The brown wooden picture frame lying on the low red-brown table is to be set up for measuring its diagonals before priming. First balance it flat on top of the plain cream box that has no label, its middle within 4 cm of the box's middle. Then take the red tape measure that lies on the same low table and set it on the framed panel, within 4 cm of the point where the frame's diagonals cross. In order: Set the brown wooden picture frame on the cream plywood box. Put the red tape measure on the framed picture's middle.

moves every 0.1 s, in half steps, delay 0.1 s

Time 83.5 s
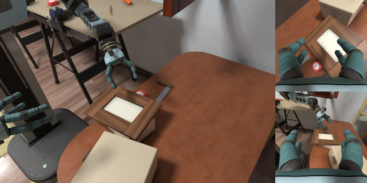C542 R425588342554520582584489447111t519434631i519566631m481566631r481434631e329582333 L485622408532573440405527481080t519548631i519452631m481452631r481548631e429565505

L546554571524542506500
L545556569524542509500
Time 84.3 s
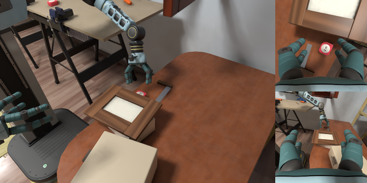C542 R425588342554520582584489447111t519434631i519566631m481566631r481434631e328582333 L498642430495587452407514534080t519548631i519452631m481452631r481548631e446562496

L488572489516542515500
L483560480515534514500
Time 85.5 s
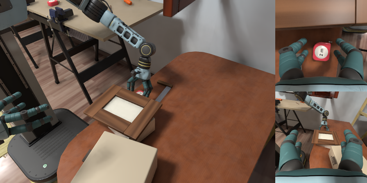C542 R425588342554520582584489448111t519434631i519566631m481566631r481434631e328582333 L495660428473590465420500560064t519541631i519461631m481460632r481540632e451570476

L494526500t500504500i500494500m500495500r500505500
Lt500505500i500492500
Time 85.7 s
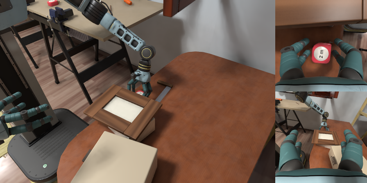C542 R425588342554520582584489447111t519434631i519566631m481566631r481434631e328582333 L495663428473590465421500561056t519538631i519466631m481465631r481535631e451571473

Lm500490500r500510500
Lt500493500i500508500m500507500r500493500
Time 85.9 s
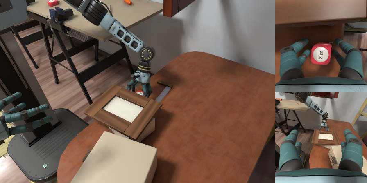C542 R425588342554520582584489448111t519434631i519566631m481566631r481434631e328582333 L494663428473590465421500561071t519544631i519457631m481457632r481543632e451571472

Lt500489500
Lt500489500m500510500
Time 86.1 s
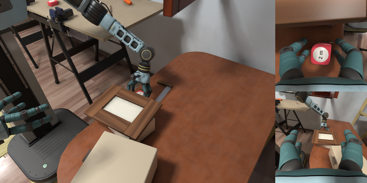C542 R425588342554520582584489448111t519434631i519566631m481566631r481434631e328582333 L494663428473590465421500561058t519538631i519463632m481462632r481538632e451571473

Lt500493500m500507500r500493500
Lt500493499i500512498m500512498r500488498
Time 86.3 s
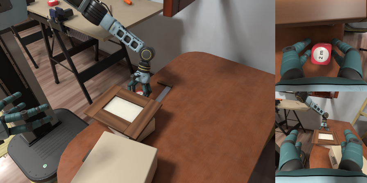C542 R425588342554520582584489448111t519434631i519566631m481566631r481434631e328582333 L494663428473590465421500561049t519533631i519468632m481465632r481535632e451571473

Lt500483496i500527492m500528492r500472492
Lt500474491i500540482m500543482r500457482
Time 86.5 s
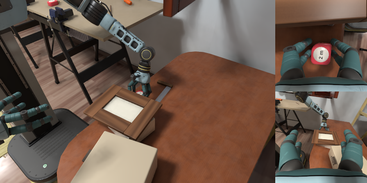C542 R425588342554520582584489448111t519434631i519566631m481566631r481434631e328582333 L494663428473590465421500561034t519527630i519477630m481467631r481533632e451571473

Lm500543481r500457481
Lt500494497i500510495m500534487r500466487
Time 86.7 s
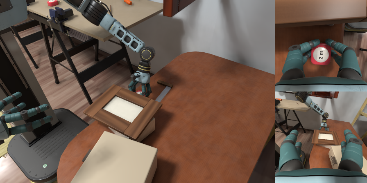C542 R425588342554520582584489448111t519434631i519566631m481566631r481434631e328582333 L494663428473590465421500561000t519511625i519500620m481468631r481532631e451571473

L500490500t500517506i500473511m500505500r500495500
L500480500t500516506m500506500r500494500
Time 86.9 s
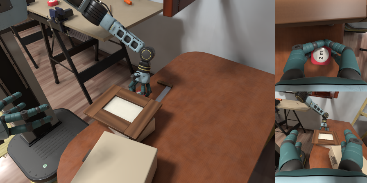C542 R425588342554520582584489448111t519434631i519566631m481566631r481434631e328582333 L494663428473590465421500561002t519514626i519496623m481467631r481533631e451571473

L498470501m500508500r500492500
L497466500m500510499r500490499
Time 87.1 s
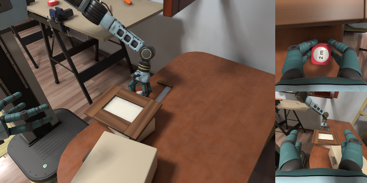C542 R425588342554520582584489448111t519434631i519566631m481566631r481434631e328582333 L495661428473590465421500561032t519526631i519477630m481467632r481534632e450571475

L497472500m500511499r500489499
L497484500m500512498r500487498
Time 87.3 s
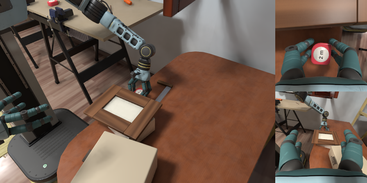C542 R425588342554520582584489448111t519434631i519566631m481566631r481434631e328582333 L494659428473590465421500561037t519527631i519474631m481467632r481534632e450570477

L498492501m500513498r500486498
Lm500514498r500485497
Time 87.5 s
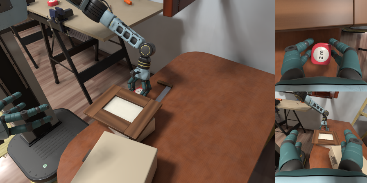C542 R425588342554520582584489448111t519434631i519566631m481566631r481434631e328582333 L494658428473590465421500561037t519527631i519473631m481467632r481533632e450570478

Lm500515497r500484497
Lm500516497r500483497
L500488503m500517497r500482496
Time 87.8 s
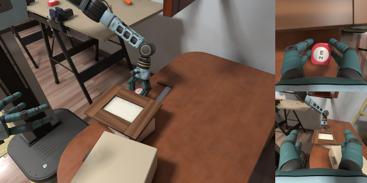C542 R425588342554520582584489448111t519434631i519566631m481566631r481434631e328582333 L494658428473590465421500561037t519527631i519473631m481467632r481533632e450570478

L501470504m500518496r500481496
L505444506500498500500m500520496r500480496
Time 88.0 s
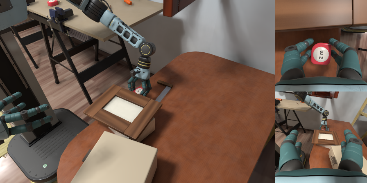C542 R425588342554520582584489448111t519434631i519566631m481566631r481434631e328582333 L495656428473590465421500561037t519527631i519473631m481467632r481533632e450569479

L504414507500494500500r500479495
L501398504500488500500m500522495r500478495
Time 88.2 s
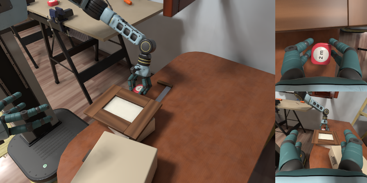C542 R425588342554520582584489448111t519434631i519566631m481566631r481434631e328582333 L495650429474590465420500560037t519527631i519473631m481467632r481533632e450567483

L495392497500484500500r500477494
L488404481500480500500m500524494r500476494
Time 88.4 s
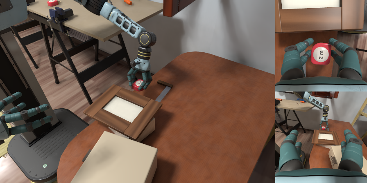C542 R425588342554520582584489448111t519434631i519566631m481566631r481434631e328582333 L495641429476590464417500556037t519527631i519473631m481467632r481533632e450563489

L478420460498480501500e503466534
L467444436498478501500m500526493r500475493
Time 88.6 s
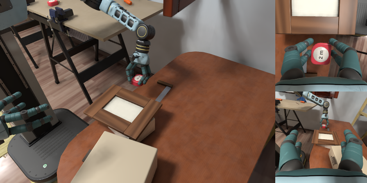C542 R425588342554520582584489448111t519434631i519566631m481566631r481434631e328582333 L494634427478590463414500551037t519527631i519473631m481467632r481533632e450560493

L456468411498476501500r500474493
L449488393498472501500m500527492r500473492
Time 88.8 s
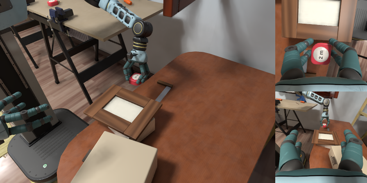C542 R425588342554520582584489448111t519434631i519566631m481566631r481434631e328582333 L491631420480590461411500545037t519527631i519473631m481467632r481533632e450559493

L448496383498472501500m500528492r500472492
L448500383500472500500m500529491r500471491
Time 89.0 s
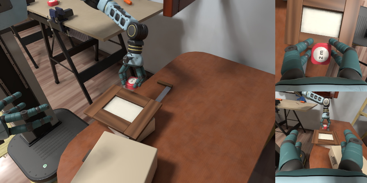C542 R425588342554520582584489448111t519434631i519566631m481566631r481434631e328582333 L487631410483590460407500538037t519527631i519473631m481467632r481533632e450562490

L449504388500472500500m500530491r500470491
L455512404500476500500m500531490r500469490
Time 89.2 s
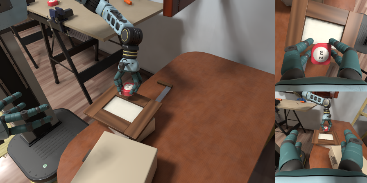C542 R425588342554520582584489448111t519434631i519566631m481566631r481434631e328582333 L483631400487590459405499530037t519527631i519473631m481467632r481533632e450566486

L465522427
L477534456m500532489r500468489
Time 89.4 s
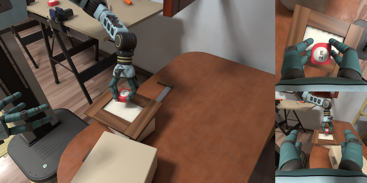C542 R425588342554520582584489448111t519434631i519566631m481566631r481434631e328582333 L480633393489590458403499524037t519527631i519473631m481468632r481533632e449569481

L487544479m500533489r500467489
L495544494m500534488r500466488
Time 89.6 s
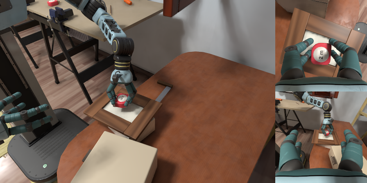C542 R425588342554520582584489448111t519434631i519566631m481566631r481434631e328582333 L479636390489590458403499524037t519527631i519473631m481468632r481533632e448571479

L497540500499500498500m500535488r500465488
L498528501r500464487
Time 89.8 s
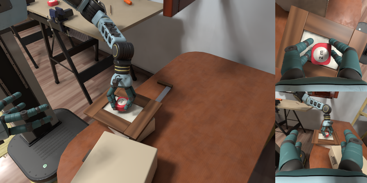C542 R425588342554520582584489448111t519434631i519566631m481566631r481434631e328582333 L479640390489590458403499524037t519527631i519473631m481468632r481532632e447572478

Lm500536487
Lm500537486r500463486
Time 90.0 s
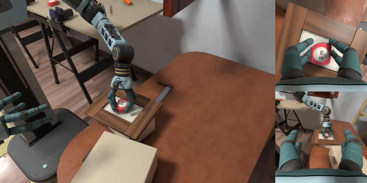C542 R425588342554520582584489448111t519434631i519566631m481566631r481434631e328582333 L479642390489590458403500524037t519527631i519473631m481468632r481532632e447573477

Lm500538486r500462485
Lm500539485r500461485
Lr500461484
Lt500508500i500492500m500534487r500466487
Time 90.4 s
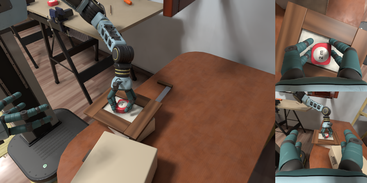C542 R425588342554520582584489448111t519434631i519566631m481566631r481434631e328582333 L479642390490590458403500524037t519527631i519473631m481468632r481532632e447573477

Lt500519500i500481500m500523493r500478493
Lt500520500i500480500m500518495r500482495
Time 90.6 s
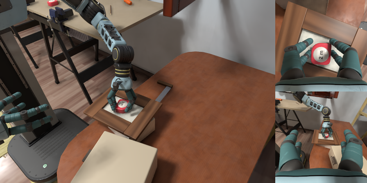C542 R425588342554520582584489448111t519434631i519566631m481566631r481434631e328582333 L479642390490590458403500524051t519534631i519467631m481468631r481533631e447573477

Lm500515497r500485497
Lm500513498r500487498
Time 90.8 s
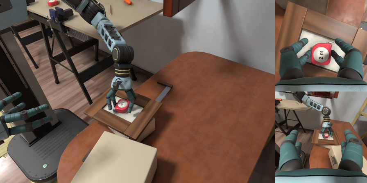C542 R425588342554520582584489448111t519434631i519566631m481566631r481434631e328582333 L479642390490590458403500524075t519546631i519455632m481467631r481533631e447573477

Lm500510499r500490499
Lm500507499r500493499
Lm500504499r500495499
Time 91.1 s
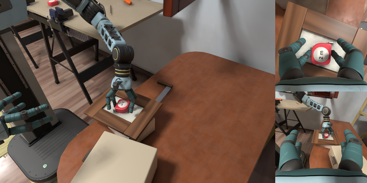C542 R425588342554520582584489448111t519434631i519566631m481566631r481434631e328582333 L479642390490590458403500524079t519548631i519453631m481467631r481534631e447573477

Lm500502500r500498500
L498500501m500499500r500501500
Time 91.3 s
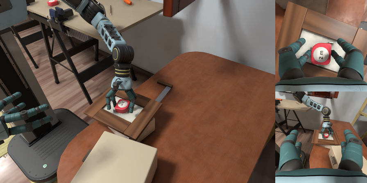C542 R425588342554520582584489448111t519434631i519566631m481566631r481434631e328582333 L479642390490590458403500524079t519548631i519452631m481466631r481534631e447573477

Lm500497500r500504500
Lm500494500r500506500
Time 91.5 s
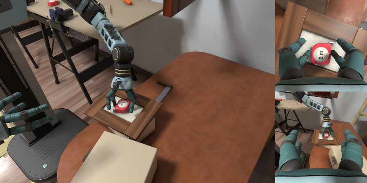C542 R425588342554520582584489448111t519434631i519566631m481566631r481434631e328582333 L479642390490590458403500524079t519548631i519452631m481465631r481535631e447573477

Lm500491500r500508500
Lm500489500r500510500
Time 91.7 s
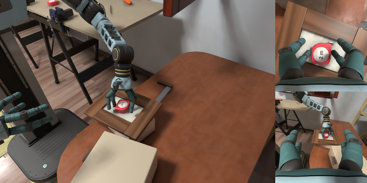C542 R425588342554520582584489448111t519434631i519566631m481566631r481434631e328582333 L479642390490590458403500524079t519548631i519452631m481461632r481539631e447573477

Lr500509500
Lm500494500
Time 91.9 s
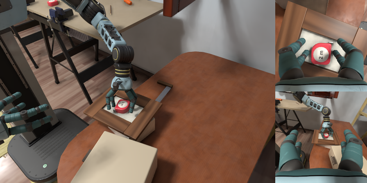C542 R425588342554520582584489448111t519434631i519566631m481566631r481434631e328582333 L479642390490590458403500524079t519548631i519452631m481455632r481545631e447573477

L498494501
L498476501
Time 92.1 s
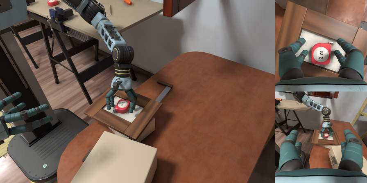C542 R425588342554520582584489448111t519434631i519566631m481566631r481434631e328582333 L479642390490590458403500524079t519548631i519452631m481453632r481547631e447573477

L500454503t500506500i500493500m500493500r500507500
L505424517t500518500i500481500m500482500r500518500
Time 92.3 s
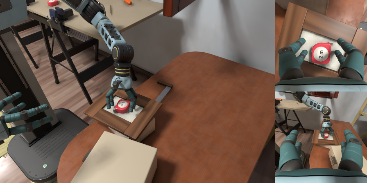C542 R425588342554520582584489448111t519434631i519566631m481566631r481434631e328582333 L479639390490590458403500524081t519549631i519451631m481451632r481549632e447572478

L508404536t500516500
L516400563t500511499i500488499m500488499
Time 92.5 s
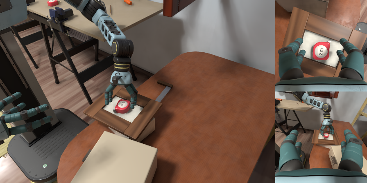C542 R425588342554520582584489448111t519434631i519566631m481566631r481434631e328582333 L480632393490590458403500523108t519563631i519438632m481439632r481561632e449569482

L518410580r500505499
L518430578t500501500
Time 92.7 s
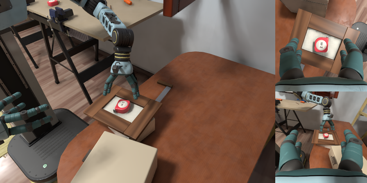C542 R425588342554520582584489448111t519434631i519566631m481566631r481434631e328582333 L481624399490590458403500523112t519565631i519434631m481435631r481565631e450564489

L513450563
L507470539
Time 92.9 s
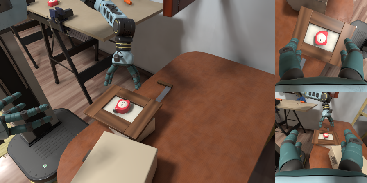C542 R425588342554520582584489448111t519434631i519566631m481566631r481434631e328582333 L482619405490590458403500524112t519566631i519434631m481434631r481566631e450559494

hold
hold
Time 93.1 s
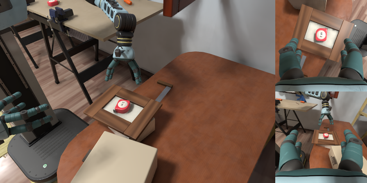C542 R425588342554520582584489448111t519434631i519566631m481566631r481434631e328582333 L483617407490590458403500524112t519566631i519434631m481434631r481566631e450557496

hold
hold
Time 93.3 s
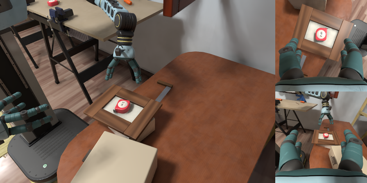C542 R425588342554520582584489448111t519434631i519566631m481566631r481434631e328582333 L483617407490590458403500524112t519566631i519434631m481434631r481566631e450557496

hold
hold
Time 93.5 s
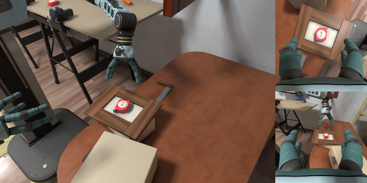C542 R425588342554520582584489448111t519434631i519566631m481566631r481434631e328582333 L483617407490590458403500524112t519566631i519434631m481434631r481566631e450557496

hold
hold
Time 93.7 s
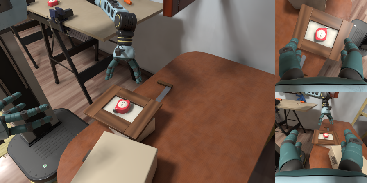C542 R425588342554520582584489448111t519434631i519566631m481566631r481434631e328582333 L483617407489590458403500524112t519566631i519434631m481434631r481566631e450557496

hold
hold
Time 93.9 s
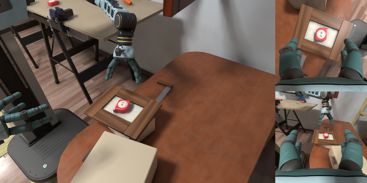C542 R425588342554520582584489448111t519434631i519566631m481566631r481434631e328582333 L483617407489590458403500524112t519566631i519434631m481434631r481566631e450557496

done
